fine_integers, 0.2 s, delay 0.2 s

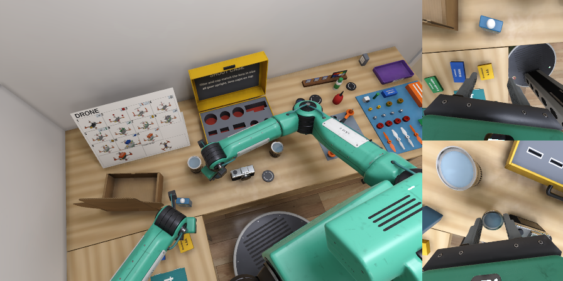R 478 125 81, 0 0 -100, 26 -97 1, 46. L 342 337 151, 0 0 -100, -49 -87 0, 66. Base. Camera 189 226 1097, 39 -14 -91, -49 -87 -8
47847,12451,8097,31103,4059,60,4610,34189,33653,15081,30354,-8039,-14,6612,0,0,0

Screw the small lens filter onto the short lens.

50163,1403,9624,31103,4264,40,3611,34223,33542,15106,30359,-8039,-12,6612,1,1,-1
